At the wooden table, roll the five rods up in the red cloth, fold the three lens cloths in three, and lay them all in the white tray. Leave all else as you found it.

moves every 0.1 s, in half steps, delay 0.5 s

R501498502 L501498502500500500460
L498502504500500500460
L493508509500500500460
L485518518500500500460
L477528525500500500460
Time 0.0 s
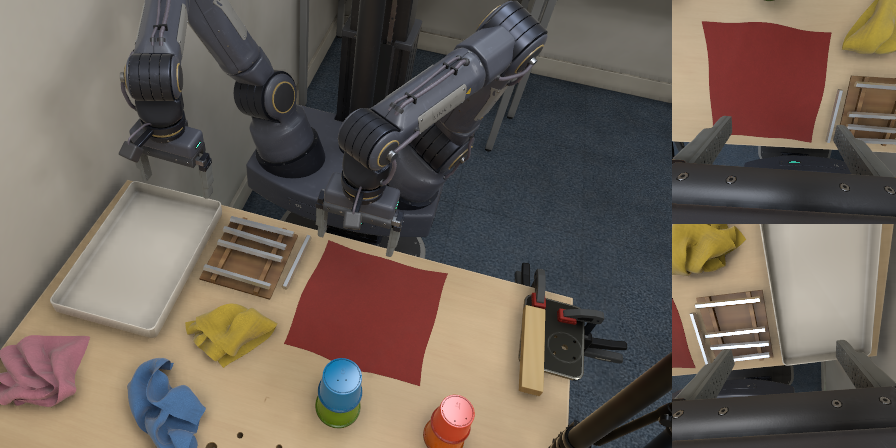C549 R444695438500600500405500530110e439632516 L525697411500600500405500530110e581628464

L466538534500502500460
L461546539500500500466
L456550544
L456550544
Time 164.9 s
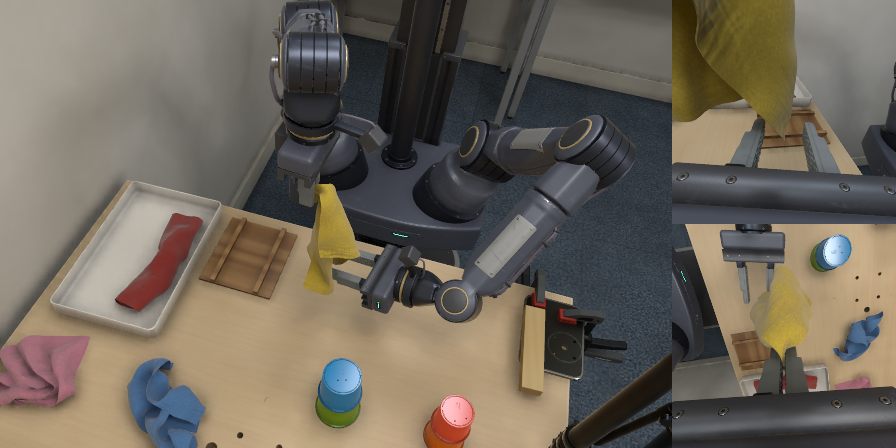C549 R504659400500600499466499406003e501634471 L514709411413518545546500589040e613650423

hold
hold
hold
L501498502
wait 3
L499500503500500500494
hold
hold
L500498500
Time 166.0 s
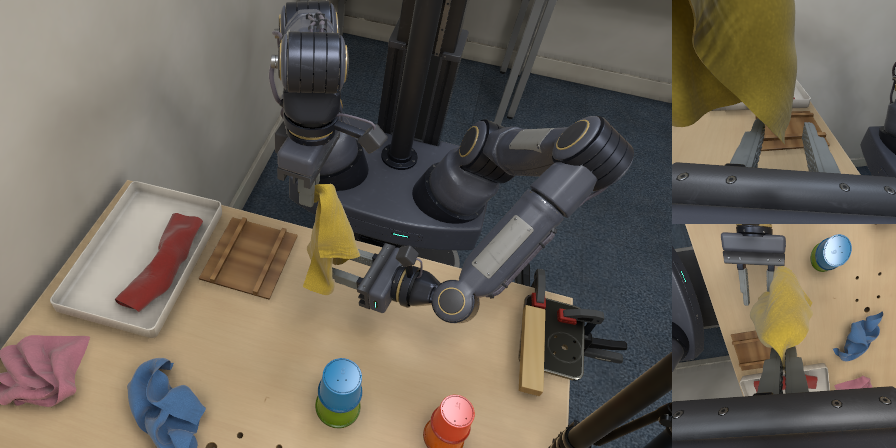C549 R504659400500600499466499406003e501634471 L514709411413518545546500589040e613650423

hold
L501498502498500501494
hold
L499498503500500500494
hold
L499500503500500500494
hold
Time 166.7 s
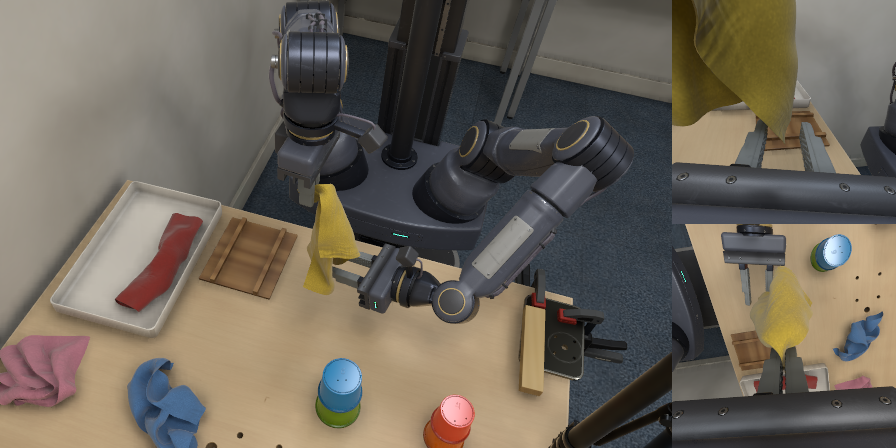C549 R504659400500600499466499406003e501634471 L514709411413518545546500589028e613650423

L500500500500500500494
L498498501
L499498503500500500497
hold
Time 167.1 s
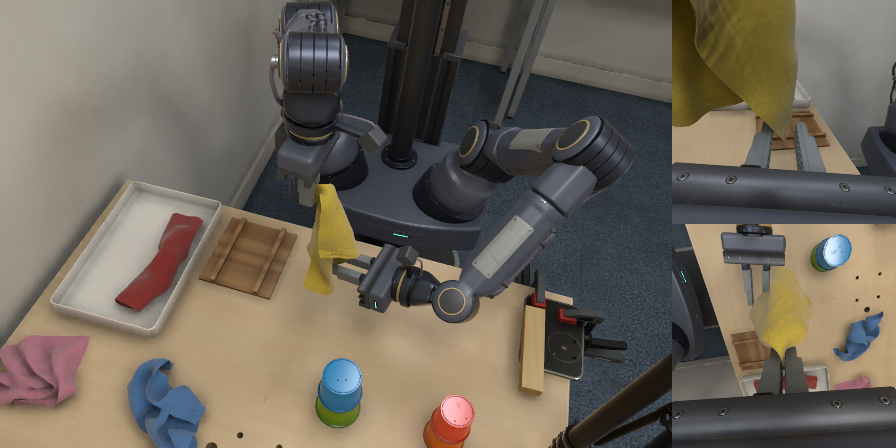C549 R504659400500600499466499406003e501634471 L514709411413518545546500589016e613650423

L501498502500500500497
hold
hold
hold
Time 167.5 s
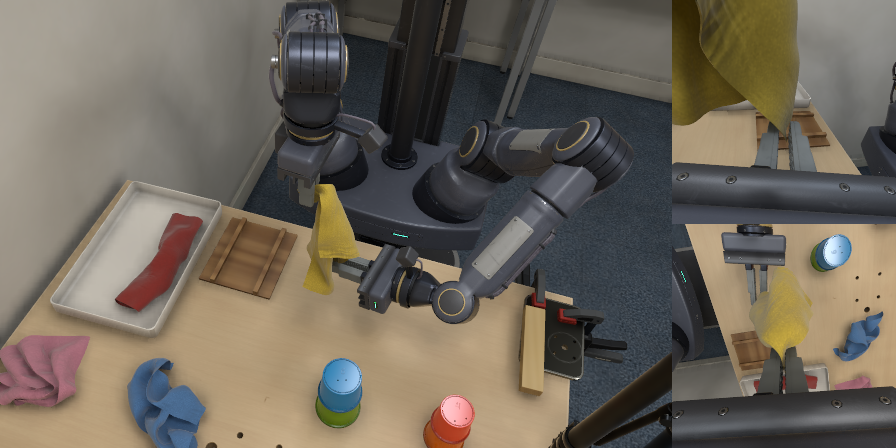C549 R504659400500600499466499406003e501634471 L514709411413518545546500589004e613650423

hold
L499500503500500500504
hold
hold
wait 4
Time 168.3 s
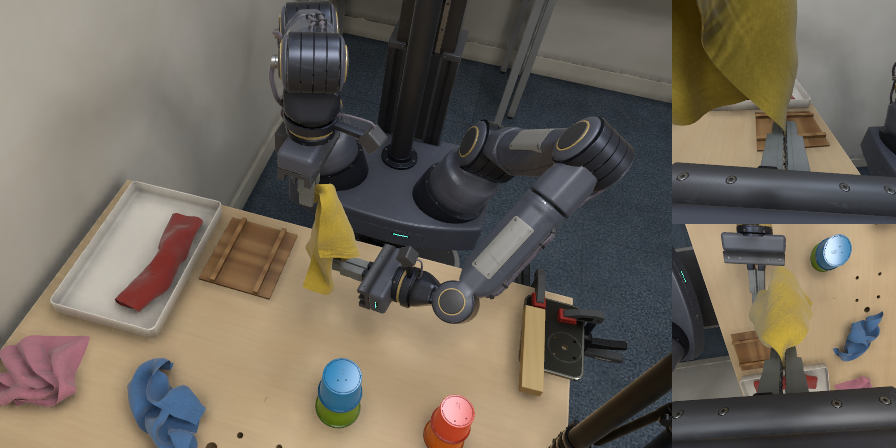C549 R504659400500600499466499406003e501634471 L514709411413518545546500589002e613650423

hold
R498500504499500498500 L503494501498500497500
R494500506497500495500 L504490500496500493500
R486502508496498489500 L508484498493498488500
R480504509495498484500 L511480496492496482500
R475506512494500482500 L518472494491496477500
R473508513494500482500 L519466493490496476500
R467510515494498482500 L524460490489496477500
R463510517493498481500 L527456491489496477500
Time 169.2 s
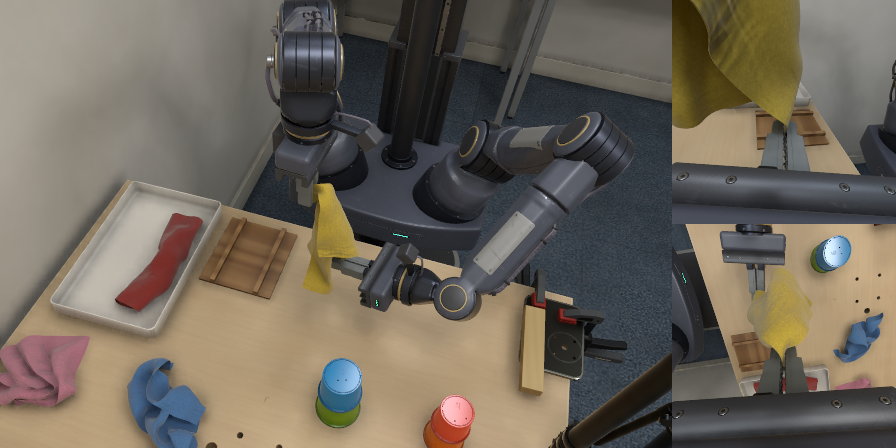C549 R503660400504600497466499406003e499633474 L515708410413523544546500589002e613648426

R462510518492500482500 L527456491490496476500
R462514518493500483500 L524454490490496476500
R463518517494498482500 L524452490490498476500
R466520518494498482500 L523452491491498477500
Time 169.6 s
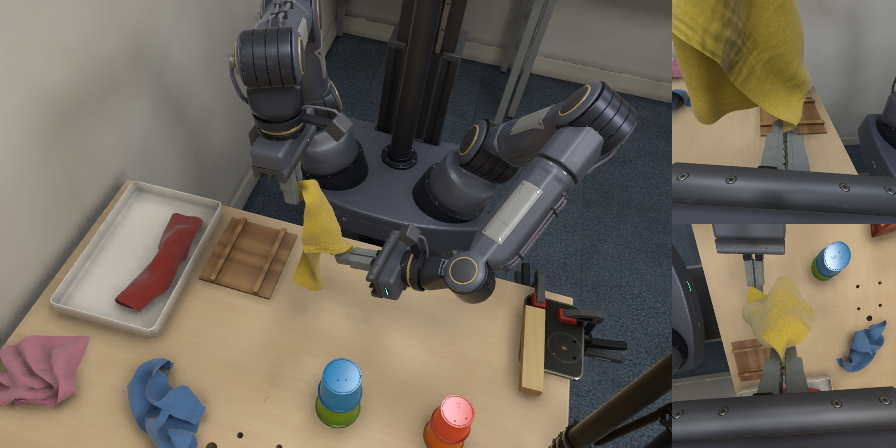C549 R497662403516598494467500406003e492631480 L519701408417540539542499591002e613639436

R469524518494498482500 L518450492491496477500
R473528518494498482500 L515448494489496477500
R477534516493498481500 L512446493489496477500
R479536515493500481500 L508446493490496476500
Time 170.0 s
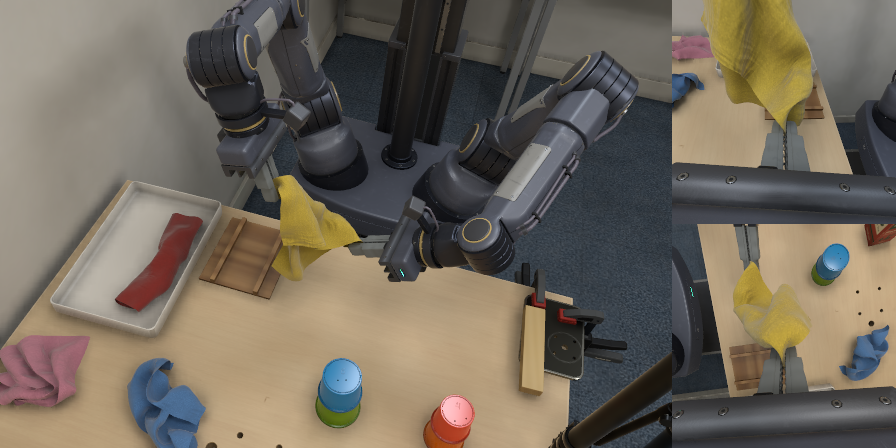C549 R489665406529595489467499405003e484629487 L524692406425556534540498592002e614634445

R485536514494500482500 L504448495491496477500
R489538513494498482500 L501446497491496477500
R491536512494498482500 L501448497489496477500
R493536511494500482500 L499450498489496477500
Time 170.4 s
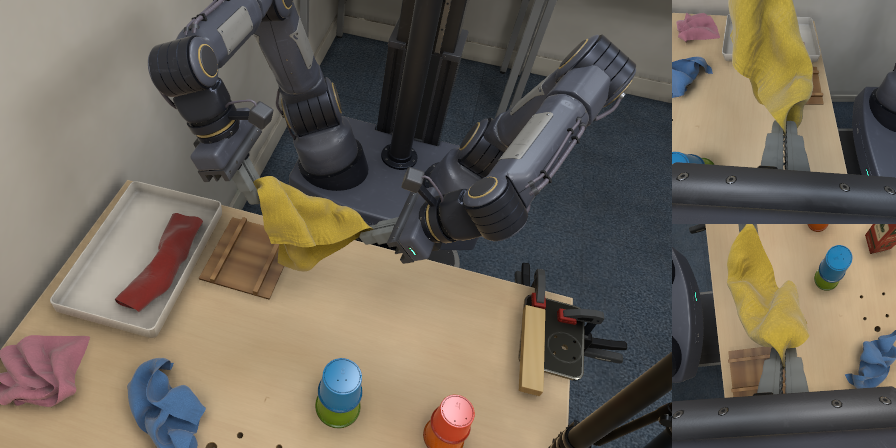C549 R483671409542590486469500405003e479629492 L528681404434570527537498593002e613631450

R494532510494500482500 L499456498490496476500
R496528509494498482500 L499462498491496477500
R497522506494498485500 L499470498491498480500
R499518505494500485500 L500476500492498482500
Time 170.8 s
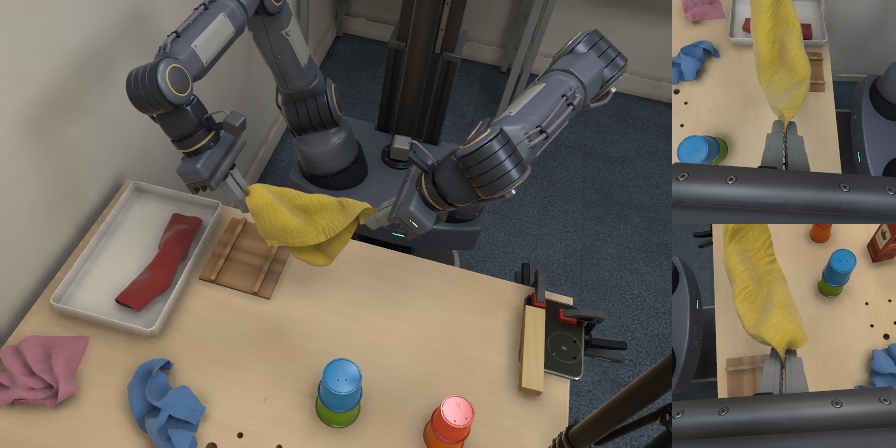C549 R480679411553583483469500405003e475629495 L528670403447582520534499594002e609630451

R499512505496500489500e499502494 L501482502494498485500
R498506504499500494500 L501488502497498490500
hold
R501500502
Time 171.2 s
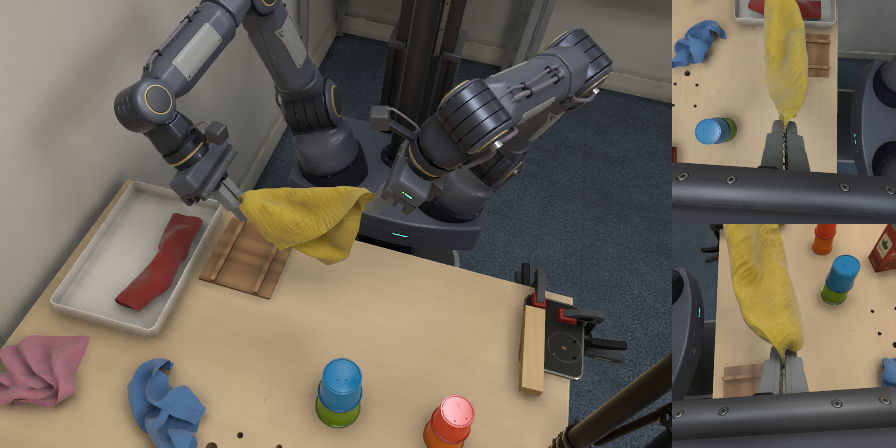C549 R479685413563575480470500405003e473630496 L528662402460591513531500595002e603630450

hold
L501498502
hold
hold
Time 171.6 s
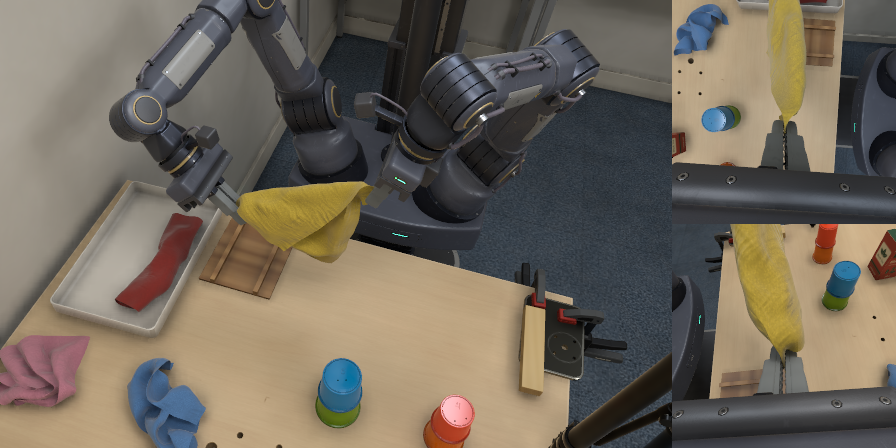C549 R479687413567571479470500405003e472630495 L528660402467594510530500595002e599630449

hold
hold
hold
hold
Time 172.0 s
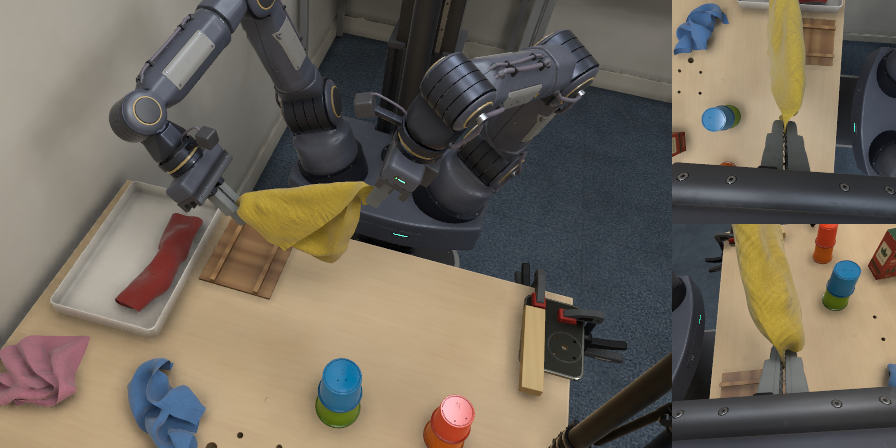C549 R479687413567571479470500405003e472630495 L528660402467594510530500595002e599630449

R501500502497500495537
R501500502497500490500
R501500502496498489500
R501500502495498487500
R494508506495500484500
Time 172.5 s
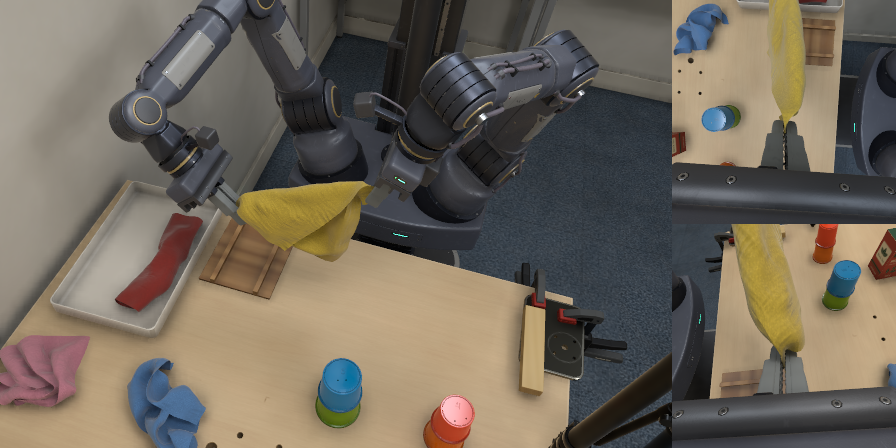C549 R479687413567571479470500405003e472630495 L528660402467594510530500595002e599630449

R487516510495500484500
R479526512495500484500
R476532514495500484500
R473534513495500484500
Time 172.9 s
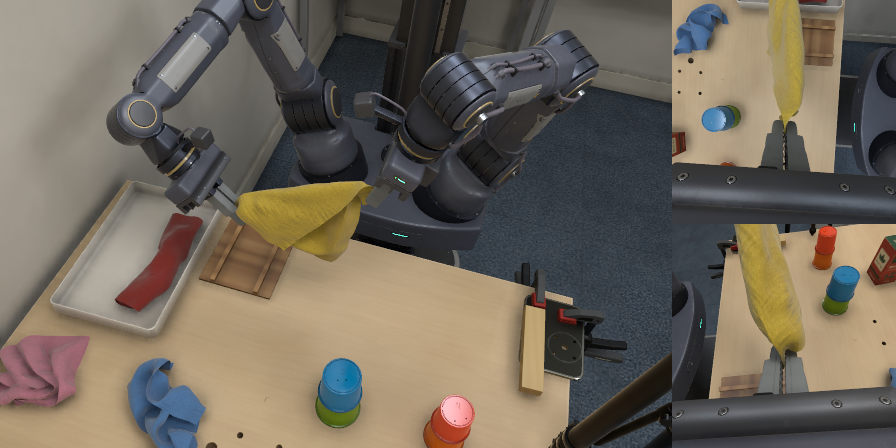C549 R479688413572566478471500404008e471631494 L528660402467594510530500595002e599630449

R476532514495500487500
R481526511496500489500
R486516508497500490500
R494508506
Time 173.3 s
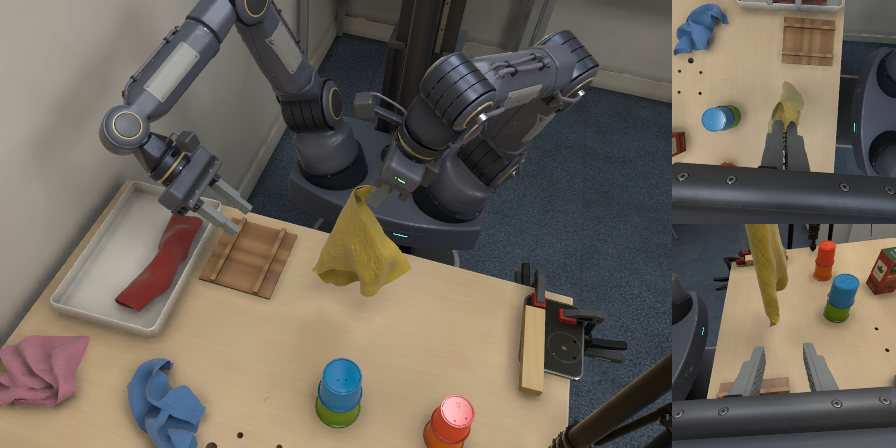C549 R475692415579556476470500404040e467633492 L528660402467594510530500595002e599630449

hold
hold
hold
hold
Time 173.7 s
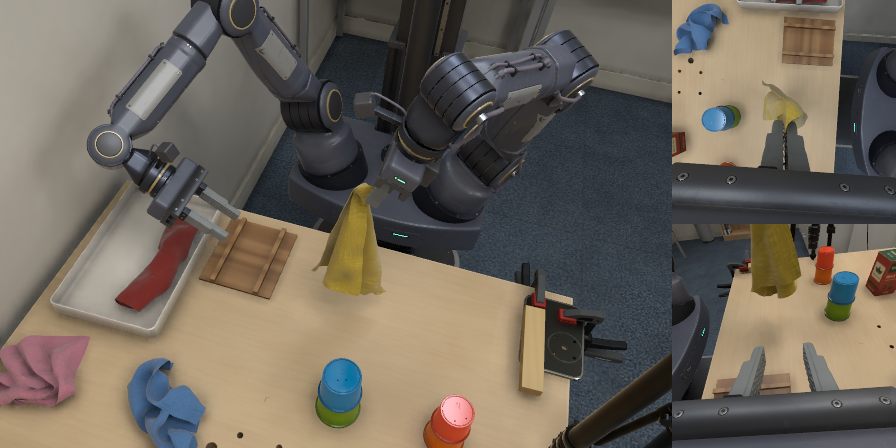C549 R471698417584548474470500404040e463637489 L528660402467594510530500595002e599630449

hold
R503498501
hold
hold
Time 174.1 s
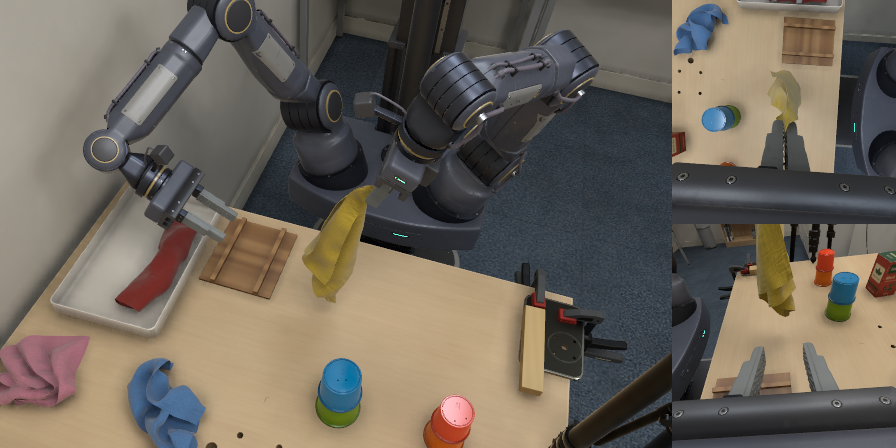C549 R470699417585547474471500404040e463637489 L528660402467594510530500595002e599630449

hold
hold
hold
hold
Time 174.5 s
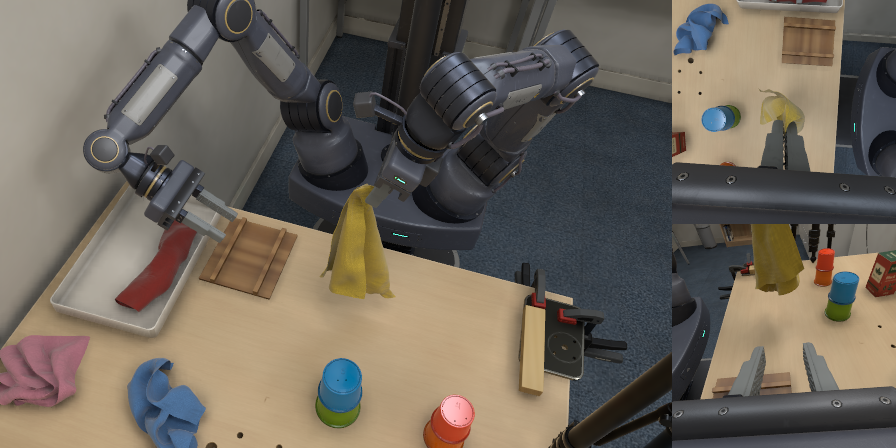C549 R470699417584547474471500404040e463637489 L528660402467594510530500595002e599630449

hold
hold
hold
hold
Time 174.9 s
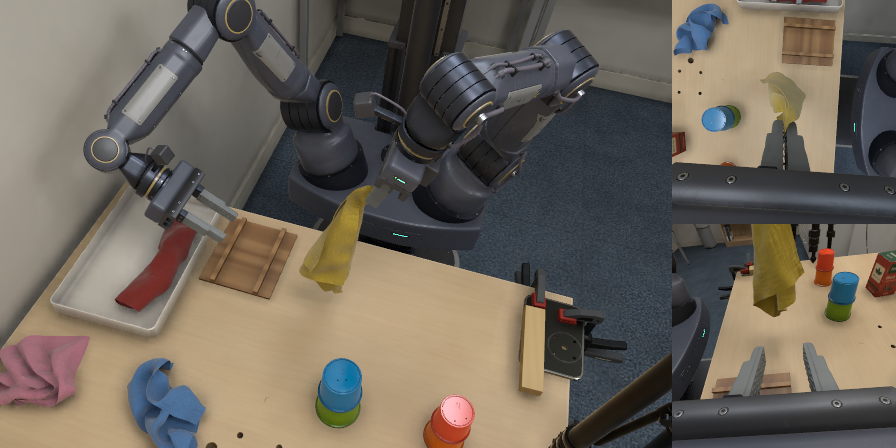C549 R470699417584547474471500404040e463637489 L528660402467594510530500595002e599630449

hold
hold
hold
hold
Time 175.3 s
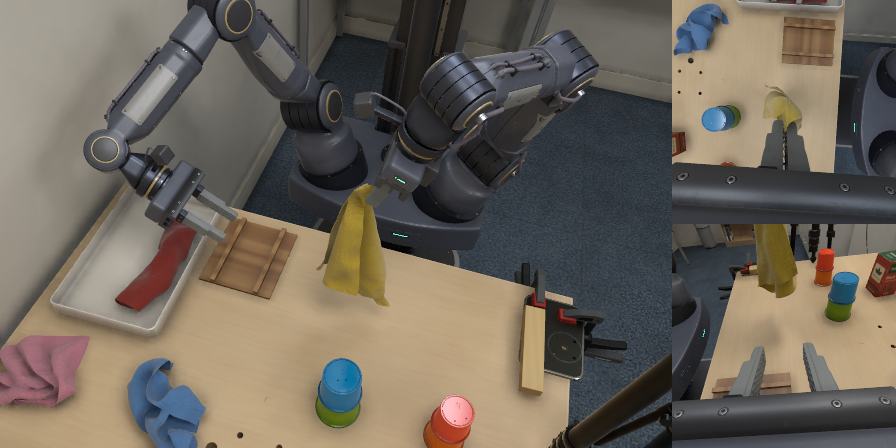C549 R470699417584547474471500404040e463637489 L528660402467594510530500595002e599630449

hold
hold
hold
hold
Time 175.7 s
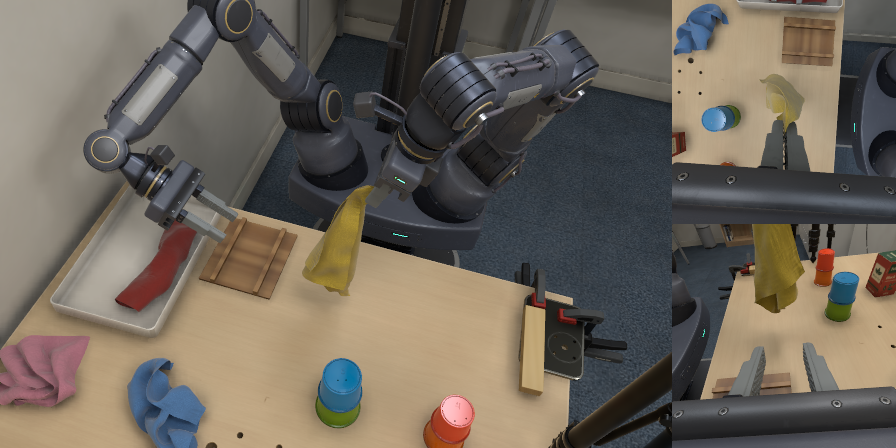C549 R470699417584547474471500404040e463637489 L528660402467594510530500595002e599630449

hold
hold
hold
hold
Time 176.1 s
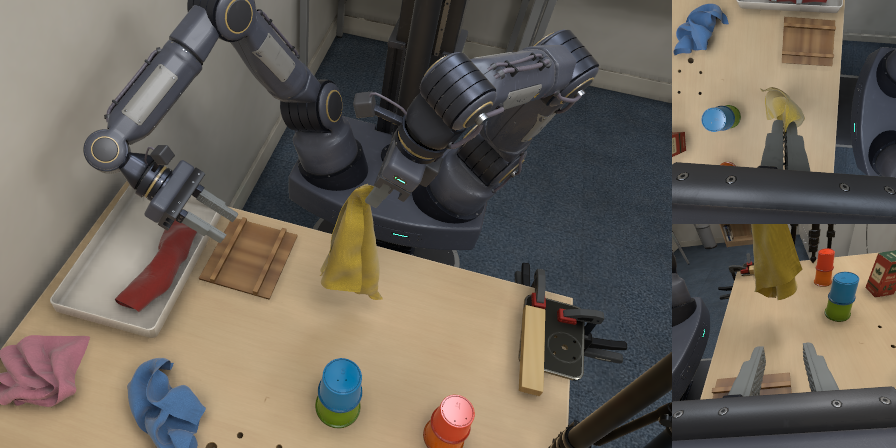C549 R470699417584547474471500404040e463637489 L528660402467594510530500595002e599630449

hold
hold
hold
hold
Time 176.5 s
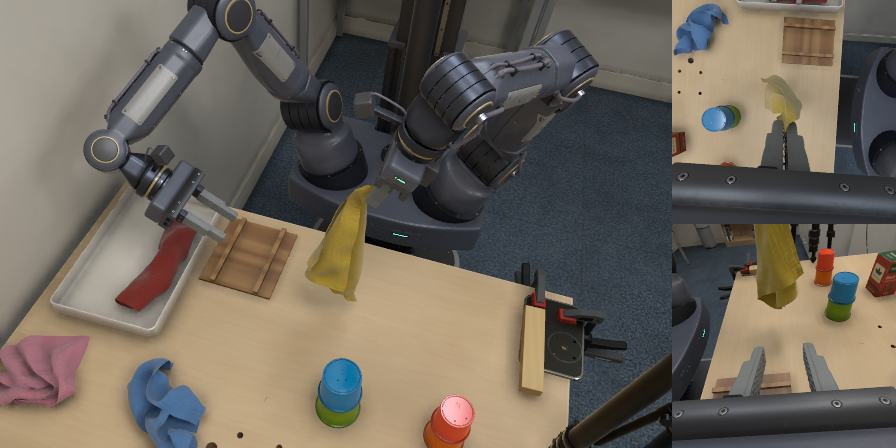C549 R470699417584547474471500404040e463637489 L528660402467594510530500595002e599630449

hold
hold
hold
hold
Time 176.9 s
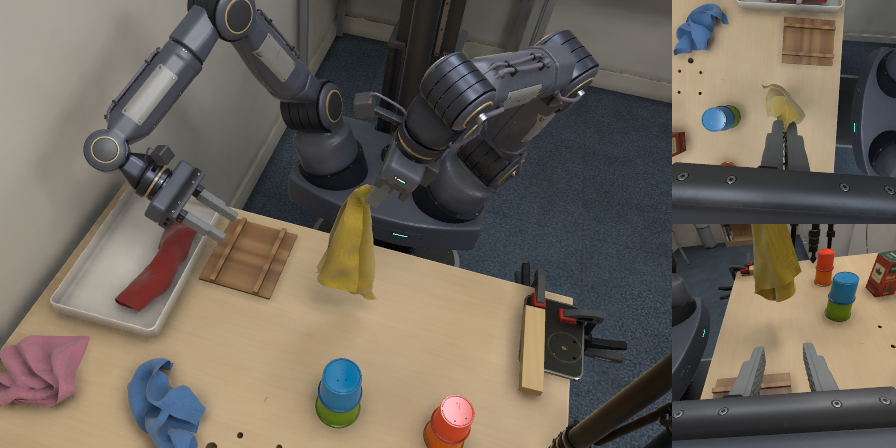C549 R470699417584547474471500404040e463637489 L528660402467594510530500595002e599630449

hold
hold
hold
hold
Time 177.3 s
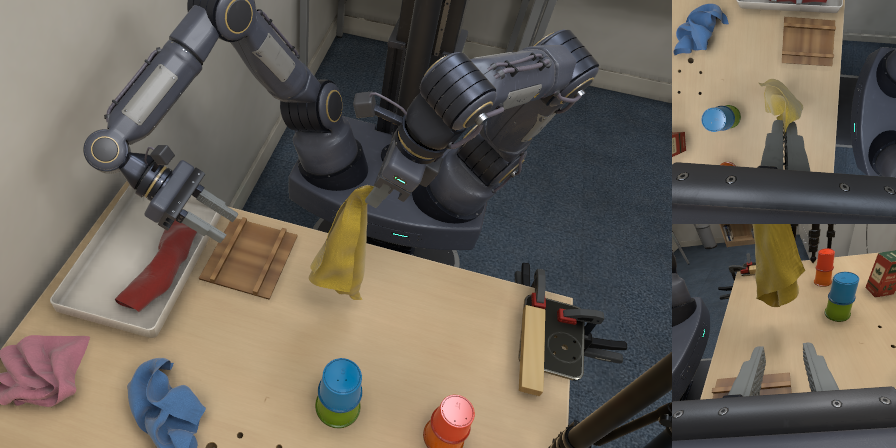C549 R470699417584547474471500404040e463637489 L528660402467594510530500595002e599630449

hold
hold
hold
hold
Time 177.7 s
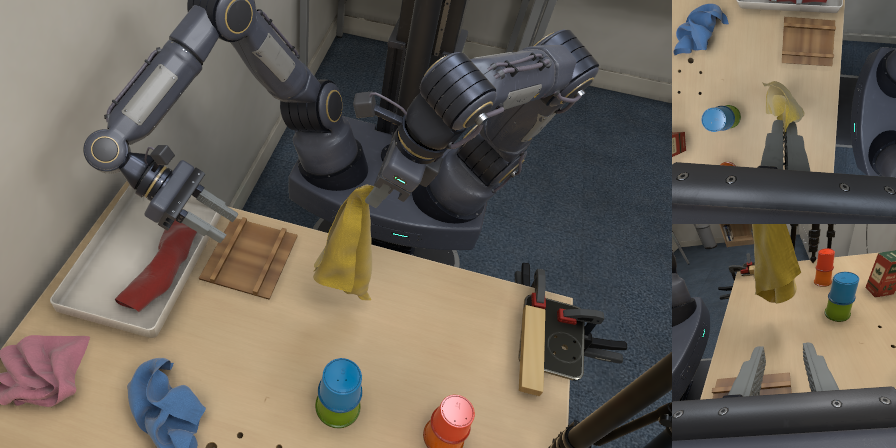C549 R470699417584547474471500404040e463637489 L528660402467594510530500595002e599630449

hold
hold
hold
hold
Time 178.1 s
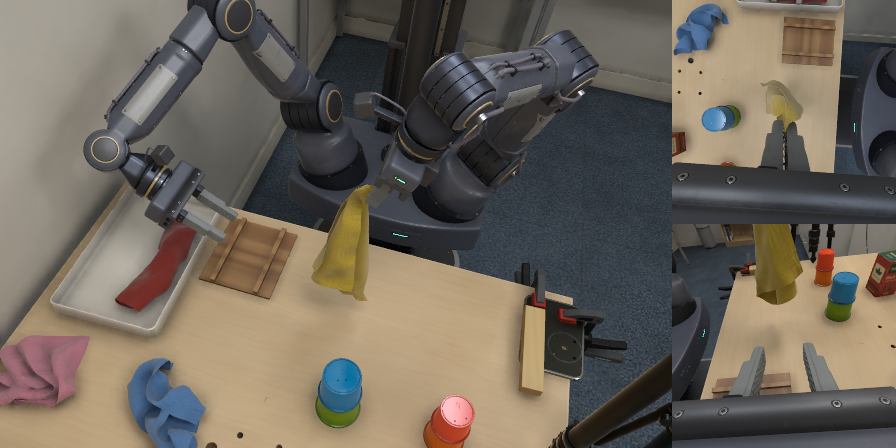C549 R470699417584547474471500404040e463637489 L528660402467594510530500595002e599630449

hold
R503498501
R507496496501496497500
R513494490501492497500
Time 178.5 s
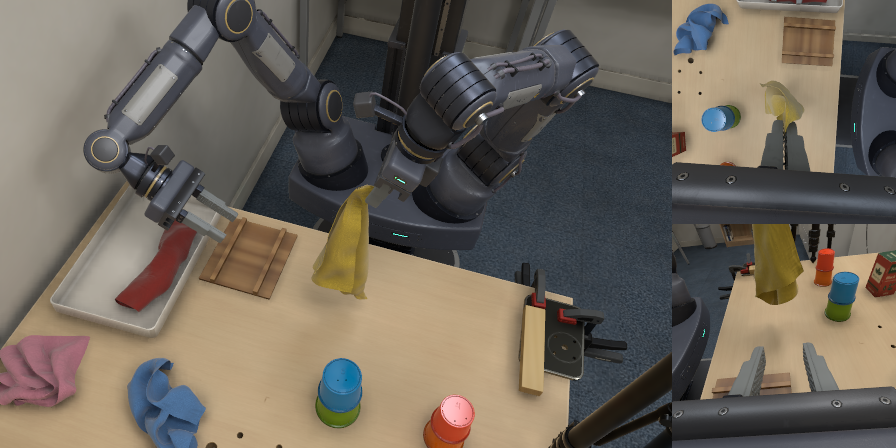C549 R470699417584547474471500404040e463637489 L528660402467594510530500595002e599630449

R524494481500486496500
R534490475499484494500
R544488465499482494500
R550486459499484494500
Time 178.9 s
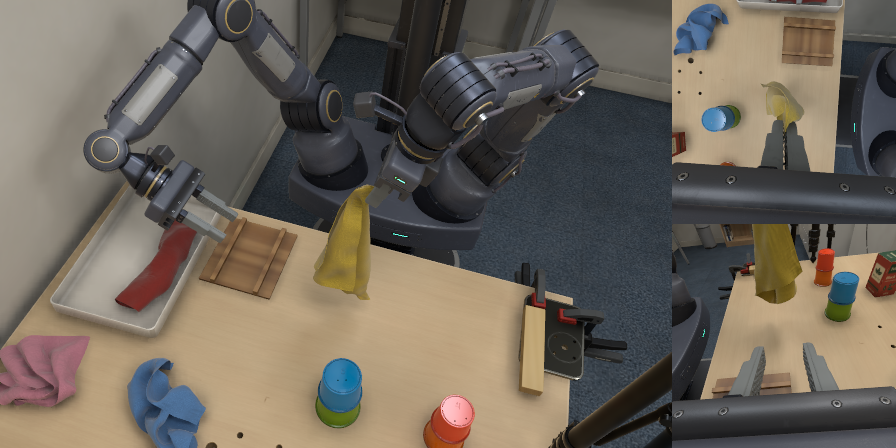C549 R470699417585547474471500404040e463637488 L528660402467594510530500595002e599630449

R556486453499484494500
R558484452499484494500
R560486456499482494500e517524446
R562490459499482494500
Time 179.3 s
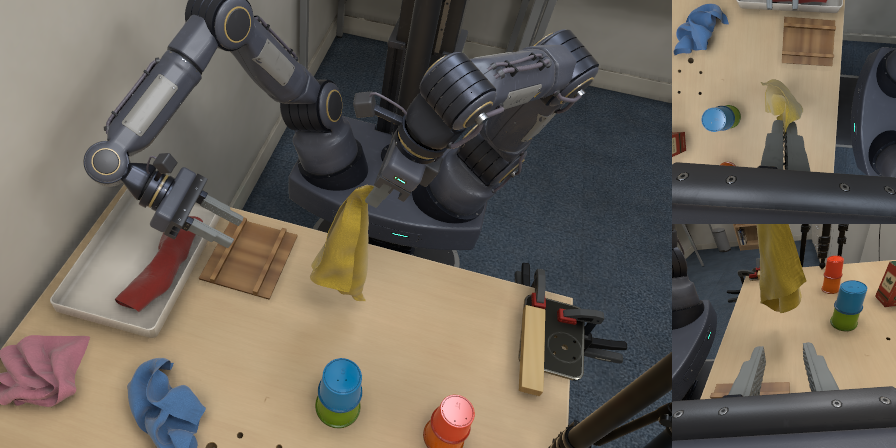C549 R475697413588543483480501402040e463640482 L528660402467594510530500595002e599630449

R565496469499484494500
R566502478499486494500
R561508490500488496500
R552514497500490496500
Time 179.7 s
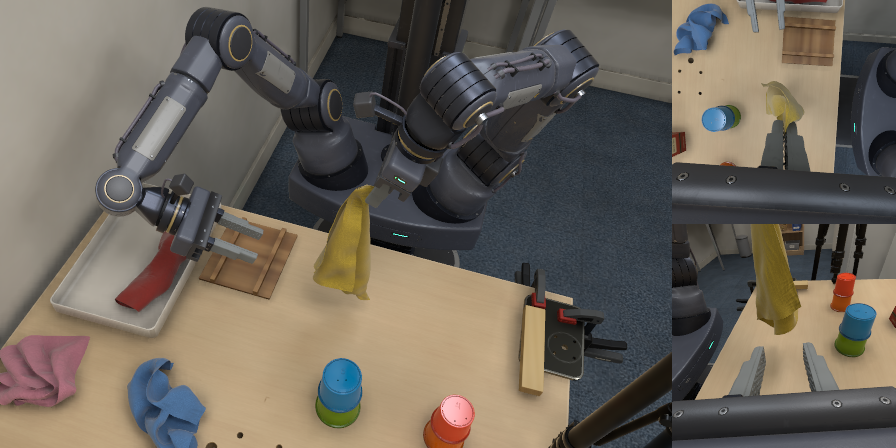C549 R487695403592539494493501400040e465645472 L528660402467594510530500595002e599630449

R546514503
R541514503
R533508504
R525506504
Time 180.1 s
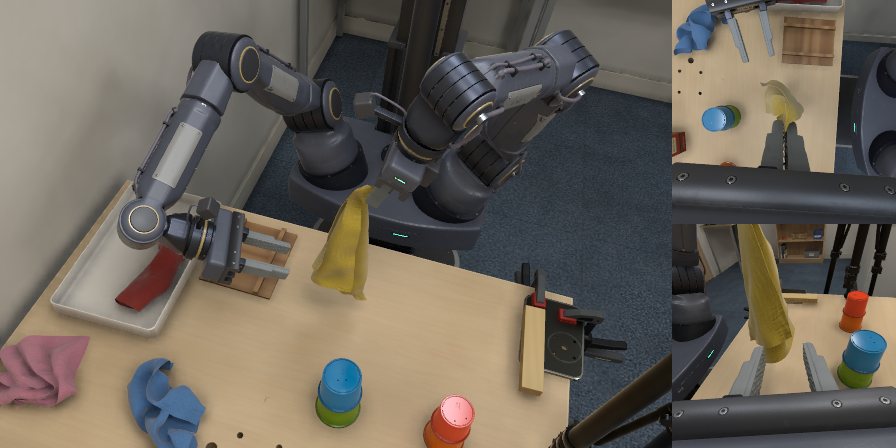C549 R500694397593535504505500400040e468648464 L528660402467594510530500595002e599630449

R518506503
R514504504
hold
hold
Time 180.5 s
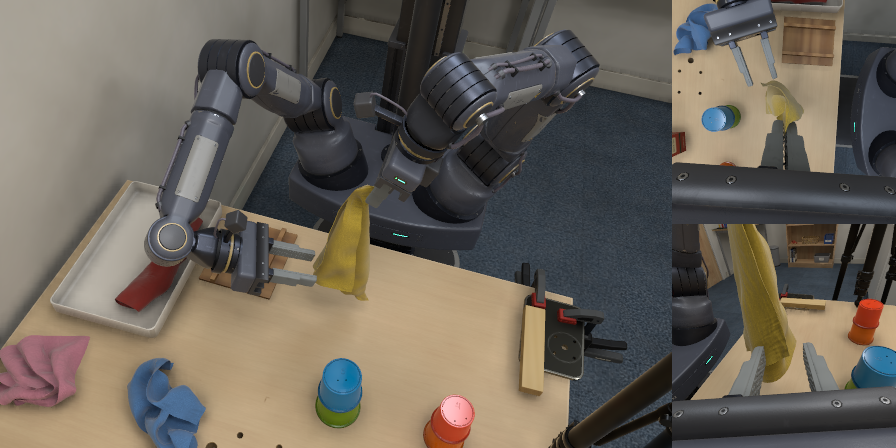C549 R509698397594534508508500400040e471648463 L528660402467594510530500595002e599630449

hold
hold
hold
hold
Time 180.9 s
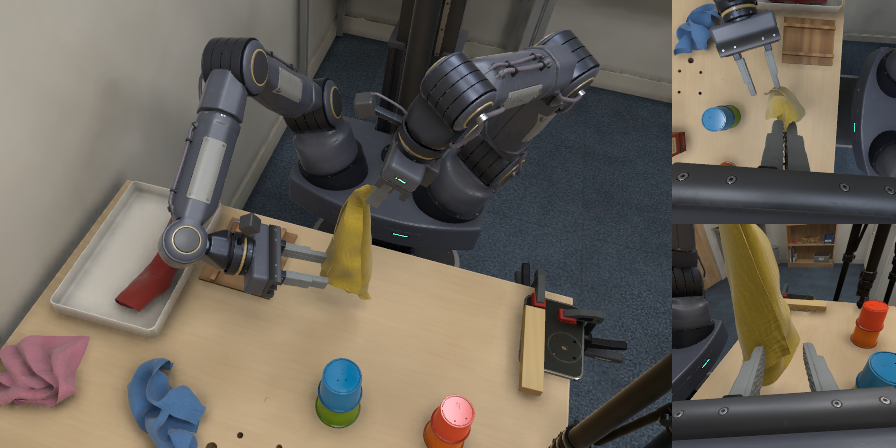C549 R513699397594534508508500400040e471647463 L528660402467594510530500595002e599630449

hold
hold
R495500503500502500510
R489500504
R478500506500504500500
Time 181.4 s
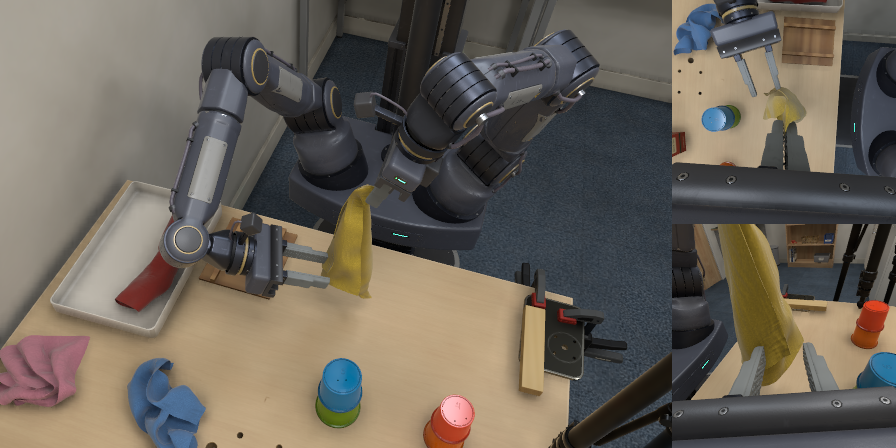C549 R513699397594534508508500400040e471647463 L528660402467594510530500595002e599630449

R469500507500506500500e494498506 L501500502
R461500509500508500500 L501502502500502500500
R457500509498506501500 L501504502500504500500
R455504515500506500500 L501508502500512500500
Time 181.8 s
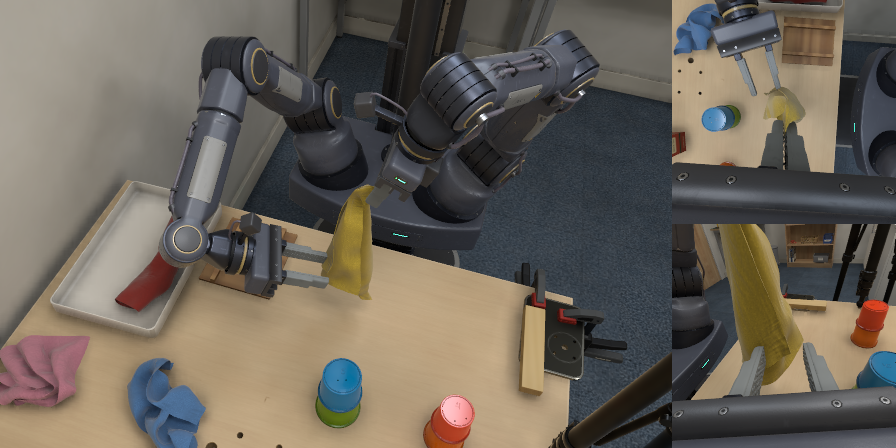C549 R512699397594534507507500400040e471647464 L528660402467594510530500595002e599630449

R456508519500506500500 L501510502500518500500
R462510527500506500500 L501512502500524500500
R471512533501506502500 L499512503498526501500
R479516540501506502500 L501514502500526500500
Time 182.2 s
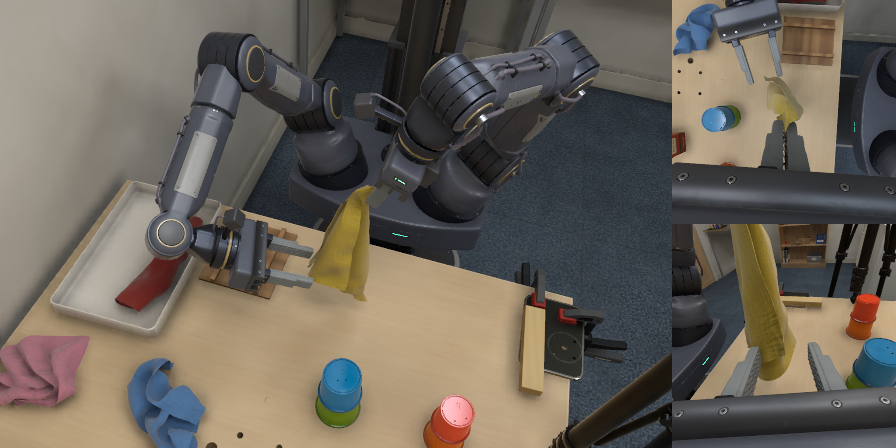C549 R504699399594534502503500400050e469647466 L528660402467594511531500595002e599630449

R485518541500506500500 L504516502500526500500
R490516538500506500500 L501514502500526500500
R492514535500506500500 L501514502500526500500
R494512529498506501500 L501514502500526500500
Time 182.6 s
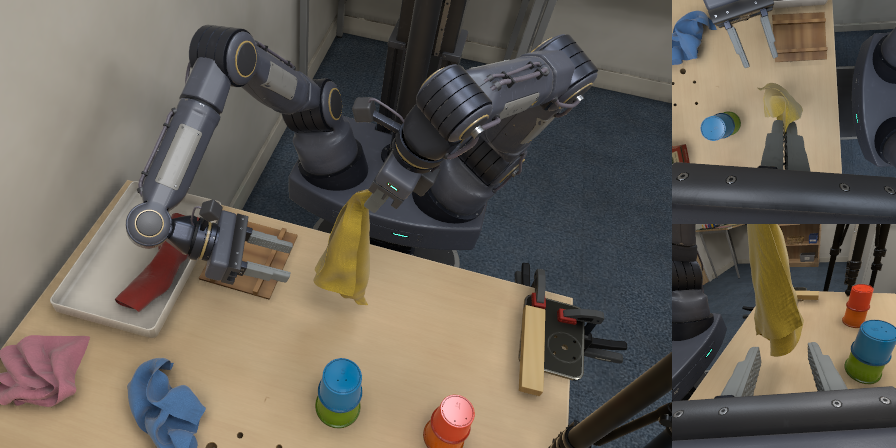C549 R496702403594534498498500400050e465645470 L528663402469594515546500589002e598631446

R496508521 L503512501500526500500
R499504514500504500500 L501510502500526500500
L501508502500524500500
L501504502500526500500
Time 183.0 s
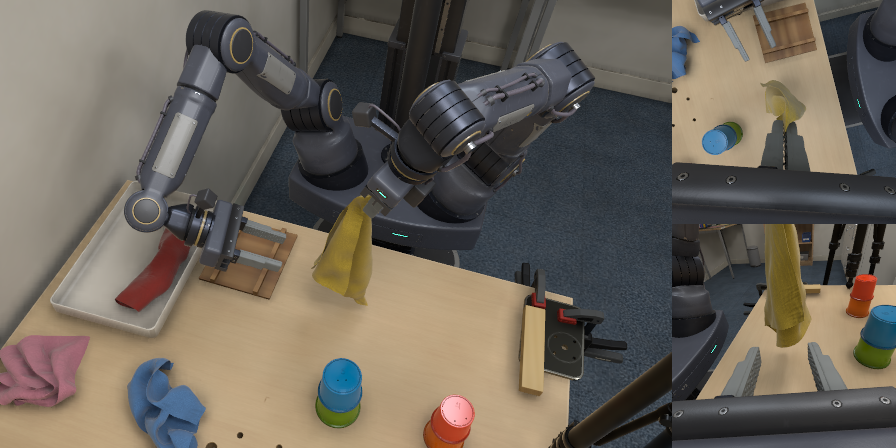C549 R493706412594534493493500400050e464643476 L528667402474594522564500577002e596633443

R501498502 L501502502500526500500
L501500502500524500500
L502498503500524500500
L502498503500520500500
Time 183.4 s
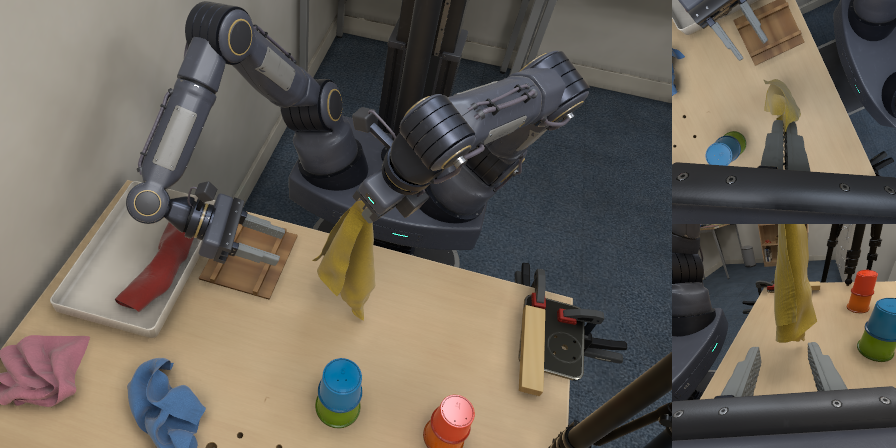C549 R492707414594534491490500400050e463641478 L528669402477594526575500566002e594635440

L501500502500512500500
L503500501500506500500
hold
L501498502
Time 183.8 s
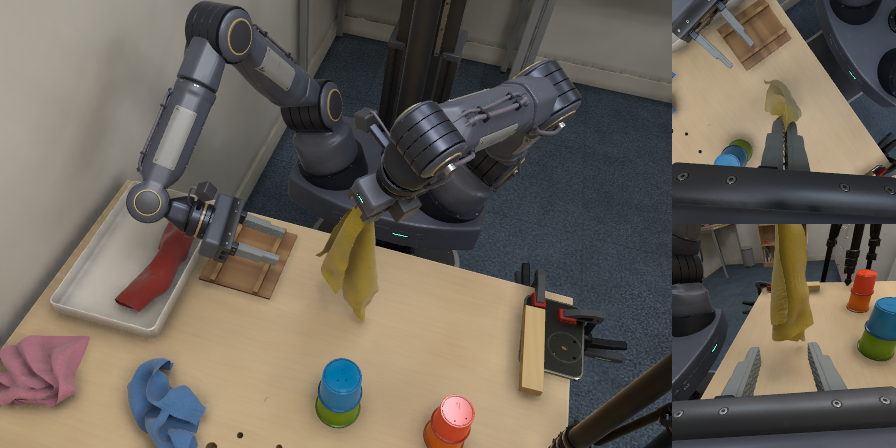C549 R492707414594534491490500400050e463641478 L528669402483594530586500551002e591637438

hold
hold
hold
hold
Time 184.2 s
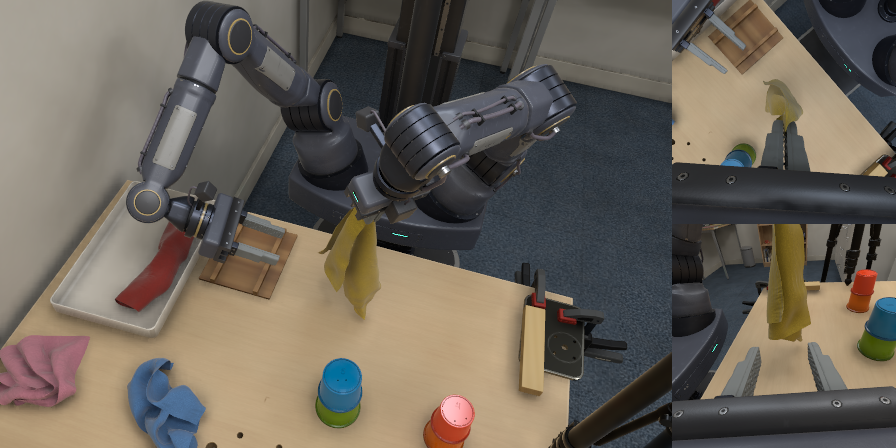C549 R492707414594534491490500400050e463641478 L528669402484594531589500546002e590638437

hold
hold
hold
hold
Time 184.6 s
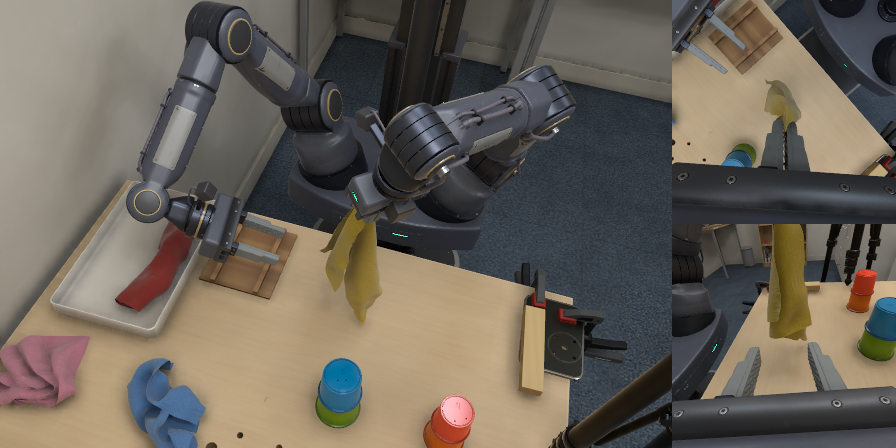C549 R492707414594534491490500400050e463641478 L528669402484594531589500546002e590638437

hold
hold
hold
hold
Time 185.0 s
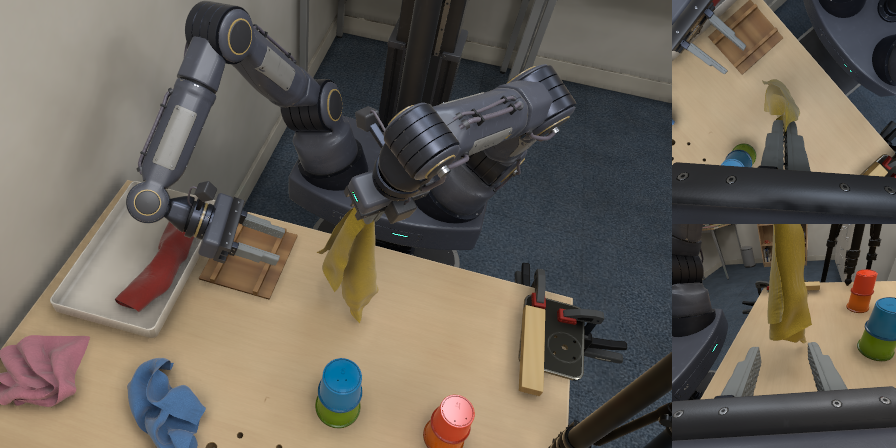C549 R492707414594534491490500400050e463641478 L528669402484594531589500546002e590638437

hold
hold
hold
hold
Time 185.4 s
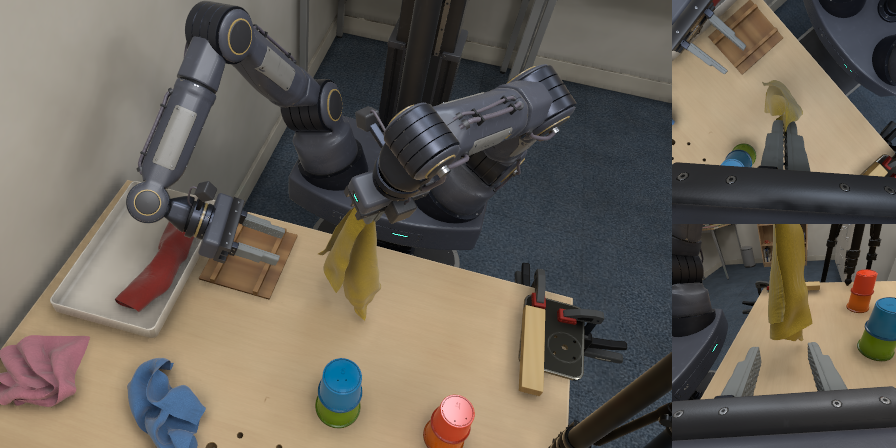C549 R492707414594534491490500400050e463641478 L528669402484594531589500546002e590638437

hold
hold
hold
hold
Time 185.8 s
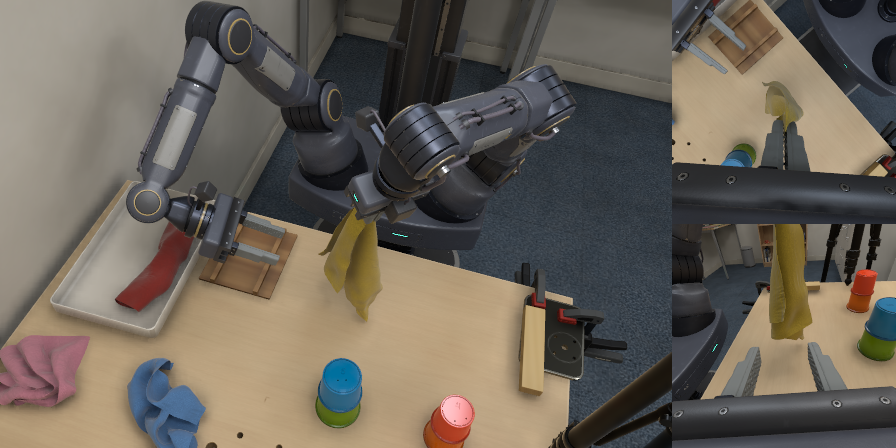C549 R492707414594534491490500400050e463641478 L528669402484594531589500546002e590638437

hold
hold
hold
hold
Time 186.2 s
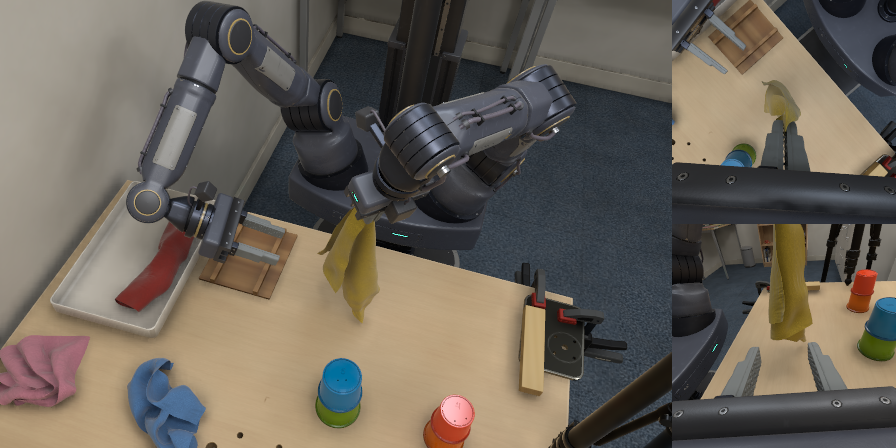C549 R492707414594534491490500400050e463641478 L528669402484594531589500546002e590638437

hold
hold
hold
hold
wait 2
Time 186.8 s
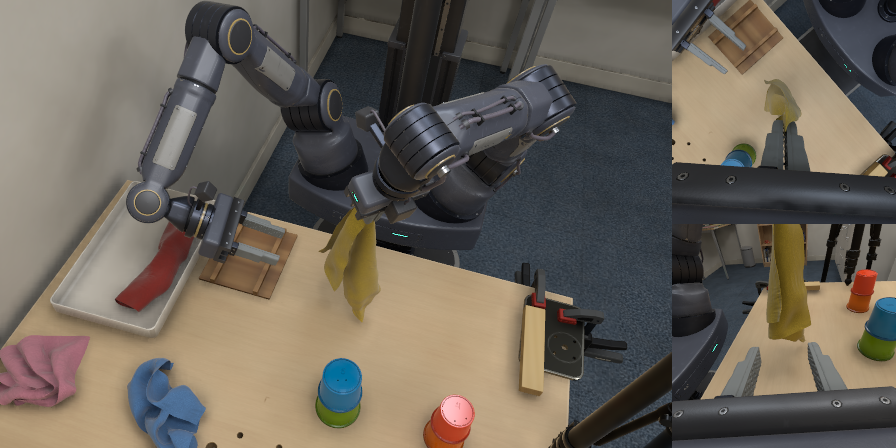C549 R492707414594534491490500400050e463641478 L528669402484594531589500546002e590638437

R507498500501498502494
R514498501501496502500
R523498500500494500500
R532498500500492500500
R541498499498492501500e518498487
R547500500498494501500
